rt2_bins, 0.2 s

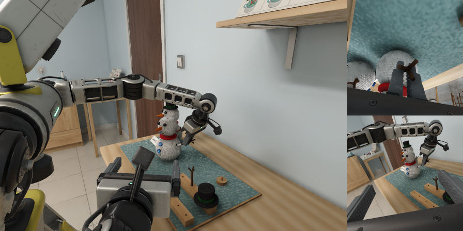R 285 -179 270, 41 91 -7, 91 -41 -5, 110. L 538 165 122, -22 41 -89, -88 -47 0, 7. Base. Camera 205 -544 498, 35 89 -31, 93 -37 -2

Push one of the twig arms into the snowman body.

0 128 128 128 128 128 128 0 130 135 127 128 128 128 255 128 128 128
